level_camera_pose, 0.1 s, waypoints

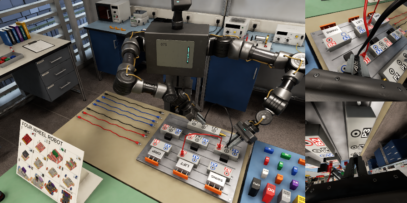R 253 840 859, 69 70 -17, 25 -1 97, 12. L 353 839 684, -71 67 -20, -27 0 96, 13. Base. Camera 940, -3 62 78, 100 4 0
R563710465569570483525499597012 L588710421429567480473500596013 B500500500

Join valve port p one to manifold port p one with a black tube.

R563712465569570482526499597000 L588712421429568481474500597000
